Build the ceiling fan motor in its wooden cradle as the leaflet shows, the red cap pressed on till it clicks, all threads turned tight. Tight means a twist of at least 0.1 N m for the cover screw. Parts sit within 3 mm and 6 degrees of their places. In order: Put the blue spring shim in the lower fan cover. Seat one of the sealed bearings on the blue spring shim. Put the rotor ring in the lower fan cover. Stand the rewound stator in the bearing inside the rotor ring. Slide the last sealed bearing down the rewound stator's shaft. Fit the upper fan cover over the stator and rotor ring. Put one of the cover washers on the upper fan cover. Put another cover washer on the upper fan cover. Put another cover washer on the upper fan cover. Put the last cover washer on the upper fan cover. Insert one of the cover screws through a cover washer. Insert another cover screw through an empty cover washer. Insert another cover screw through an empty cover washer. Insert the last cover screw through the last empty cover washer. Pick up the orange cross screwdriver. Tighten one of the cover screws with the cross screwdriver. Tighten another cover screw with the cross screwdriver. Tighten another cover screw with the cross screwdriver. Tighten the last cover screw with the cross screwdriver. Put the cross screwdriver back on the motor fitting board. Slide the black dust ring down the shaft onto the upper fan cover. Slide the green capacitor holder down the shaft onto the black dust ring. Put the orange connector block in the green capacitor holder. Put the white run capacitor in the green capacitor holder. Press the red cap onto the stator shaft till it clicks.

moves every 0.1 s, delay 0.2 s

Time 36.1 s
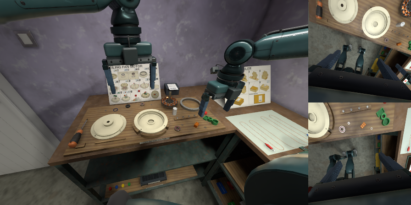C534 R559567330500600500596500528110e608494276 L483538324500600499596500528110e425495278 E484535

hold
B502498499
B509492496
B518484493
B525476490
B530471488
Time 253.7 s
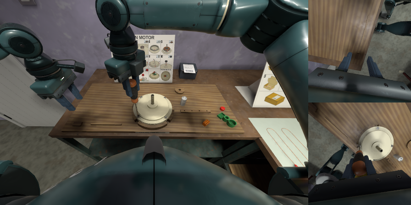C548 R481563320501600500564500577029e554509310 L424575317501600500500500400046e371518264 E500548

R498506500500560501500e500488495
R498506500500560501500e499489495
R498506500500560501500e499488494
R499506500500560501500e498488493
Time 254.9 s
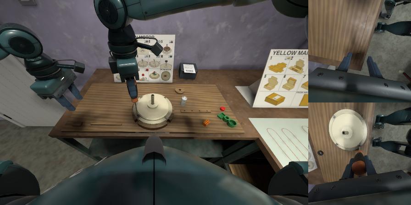C548 R480562320500600501531501405029e552494301 L424575317501600500500500400046e371518263 E500548

R501500501500442500500
R500499500500442500500
R500500500500441500500e502514507
R500500500500441500500
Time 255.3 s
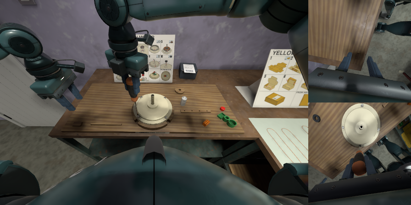C548 R481561320500600500591500459029e554499305 L424575317501600500500500400046e371518263 E500548

R500500500501441500500
R500500500501441501500e502512506
R501500500500441500500
R501500500500441500500
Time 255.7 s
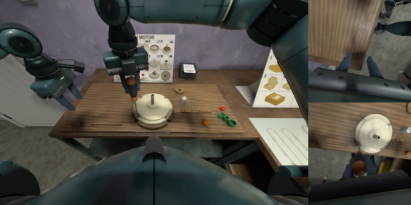C548 R480561320500600500590500544029e555506308 L424575317501600500500500400046e371518263 E500548

R500501500500441500500e500511504
R500500500501441500500
R500500500501441500500
R500500500500441500500e499510503
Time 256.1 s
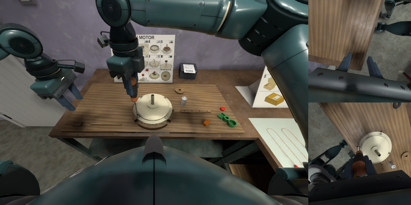C548 R481562320500600500524500597029e555511310 L424575317501600500500500400046e371518263 E500548

R500500500500441500500
R500500500501441501500e500507502
R500500500500441500500
R500499501500441500500
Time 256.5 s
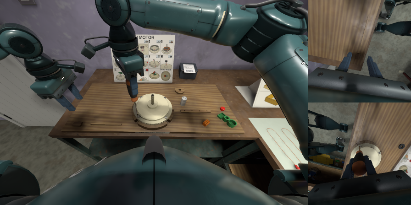C548 R480561320500600500440500580029e555516312 L424575317501600500500500400046e371518263 E500548

R500500500500441500500e499508502
R500500500501441501500
R500500500501440501500e501505501
R500500500500441500500
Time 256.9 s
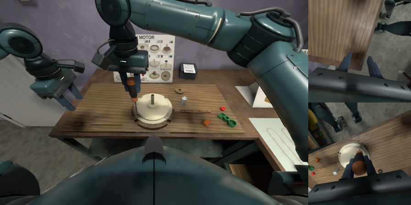C548 R480561320501600500400501505029e554519312 L424575317501600500500500400046e371518263 E500548

R500500500500441500500
R500500500500441500500e499505501
R500500500501445500500
R500500500501465501500
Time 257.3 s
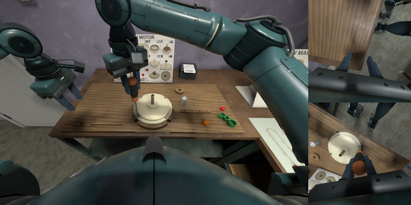C548 R480561320500600500433500426029e554522313 L424575317501600500500500400046e371518263 E500548

R500500499500487500500
R500500500
hold
R500501500
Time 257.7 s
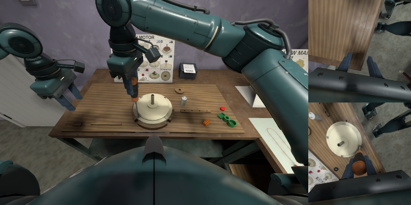C548 R480561320500600500469501405029e553523313 L424575317501600500500500400046e371518263 E500548

R500506500
R500511500500504500500
R499509500500524500500
R500505501500546500500
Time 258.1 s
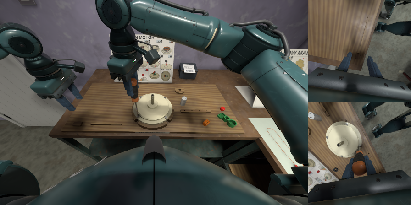C548 R480563320500600500469501405029e553524314 L424575317501600500500500400046e371518263 E500548

R500505501499557500500e503495499
R499505501499560500500
R499505500499560500500
R499505500500560500500
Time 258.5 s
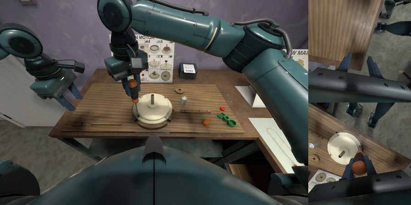C548 R480563321500600500417500445029e554523314 L424575317501600500500500400046e371518264 E500548

R499505500500560500500e502495499
R499505500499560500500e502494499
R499505500499560501500e503494499
R499505500500560501500e503495499
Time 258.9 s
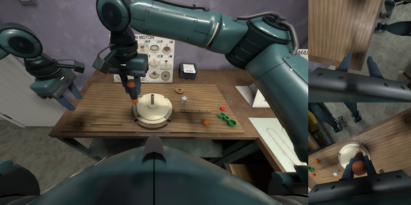C548 R480564321501600500404501529029e554521313 L424575317501600500500500400046e371518264 E500548

R499505500500560501500e503495499
R498505501499560501500e503493498
R498505501499560501500
R498505500500560501500
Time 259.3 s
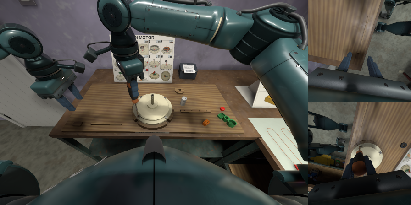C548 R481564321501600499461501592029e554517312 L424575317501600500500500400046e371519264 E500548

R498505500500559501500
R499505500500560501500e503492498
R499505500500560501500e503490497
R498505500500560501500e503490496
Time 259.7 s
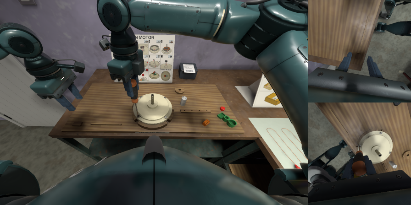C548 R481564321501600499546500589029e555514311 L424575317501600500500500400046e371518264 E500548

R498505501500560501500e502490496
R498505501500560501500e501490496
R498505500500559501500e501490496
R498505500501559501500e500489495
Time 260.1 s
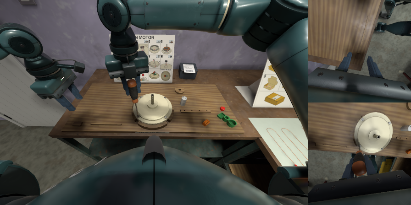C548 R481564321501600499598500520029e555509309 L424575317501600500500500400046e371519264 E500548

R498505500500559501500e500488494
R498505501500560501500e499487494
R498505500500560501500e498487493
R498504500500556501500e498487493
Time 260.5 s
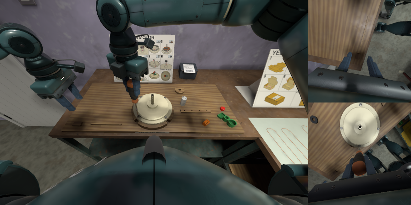C548 R481564321501600500579499438029e554503307 L424575317501600500500500400046e371518264 E500548

R498498500500535501500
R499492500500509501500
R499491500500479502500
R501495500501455501500
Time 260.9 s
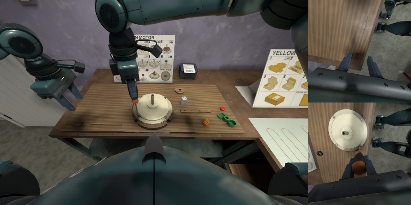C548 R480564320501600500527500404029e553498304 L424575317501600500500500400046e371518263 E500548

R501500500501443500500e504513507
R500500501500441500500
R500500500500441500500
R500500500501442500500e502513506
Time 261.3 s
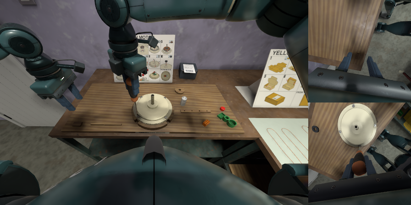C548 R480562320499600500581501441029e555501306 L424575317501600500500500400046e371518263 E500548

R500500500501441500500
R500500501500441500500e501510504
R500501501500441500500
R501500500501441500500
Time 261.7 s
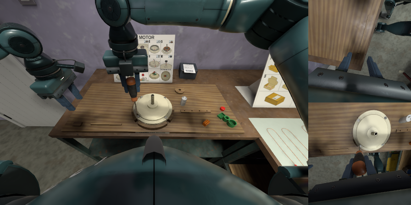C548 R480562320499600500597501524029e555507309 L424575317501600500500500400046e371518263 E500548

R500500500501441500500
R500500500500441500500e499510503
R500500500500441500500
R500500500500441501500
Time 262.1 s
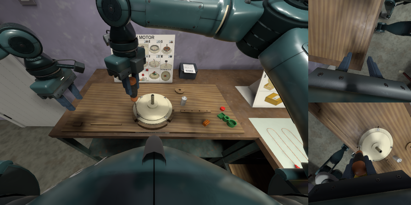C548 R480562321500600500543500590029e555513311 L424575317501600500500500400046e371518263 E500548

R500500500500441501500e498509503
R500500500501441500500
R500500500501441500500e499505501
R500500499501440500500
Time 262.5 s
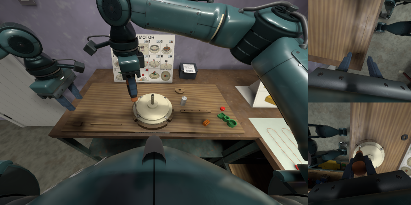C548 R480562321500600499458501591029e555517312 L424575317501600500500500400046e371518263 E500548

R500499500501440501500
R500500500500441501500e499507502
R500501500500442500500
R499500500501441500500e499501500
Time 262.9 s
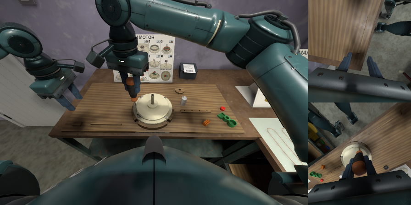C548 R480561321500600500403500525029e554520313 L424574317501600500500500400046e371518263 E500548

R499500499501440500500e501493498
R500499499500441501500
R501500500500441501500e501503501
R501500501500445500500
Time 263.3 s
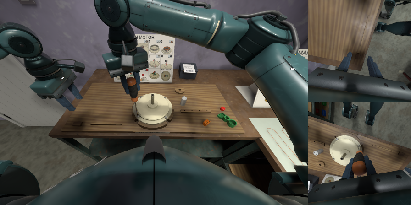C548 R480561320501600500419501441029e554520313 L424575317501600500500500400046e371518263 E500548

R500500500501465500500
hold
R500500500500498500500
hold
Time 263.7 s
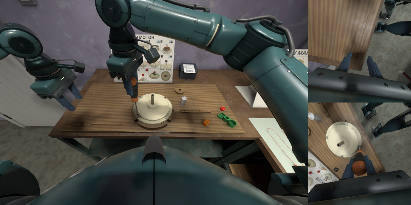C548 R480562320500600501469501405029e554522313 L424575317501600500500500400046e371518263 E500548

hold
R500506500
R500511500500504500500
R501508500500524500500
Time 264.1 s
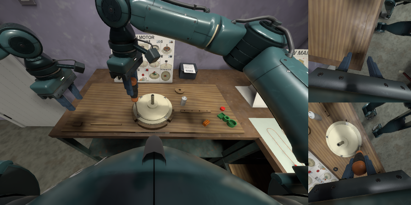C548 R480562320500600500470500405029e554522313 L424575317501600500500500400046e371518263 E500548

R500505500500546500500e503495499
R500505500499557500500
R499505500499560500500
R499505500499560500500
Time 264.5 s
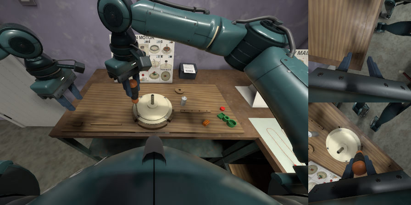C548 R480564321500600501431501427029e554522313 L424575317501600500500500400046e371518264 E500548

R499505500499560500500e500495499
R499505500499560500500e502492498
R499505500499560500500e502493498
R499505500499560501500e501495499
